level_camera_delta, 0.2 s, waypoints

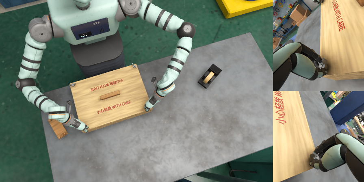R -281 1147 164, 0 100 -1, 85 0 -53, 10, tips 12 27 104, 18 50 105, 3 50 105. L 83 1146 283, 0 100 0, 67 0 75, 9, tips 12 -28 104, 17 -52 105, 3 -48 106. Base. Camera 2091, 1 95 31, 100 -1 0

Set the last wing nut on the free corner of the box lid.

R499501501500510500490t503515495i499492497m501493497 L500501501500511500491t501485495i500513495m501503499 B500500500
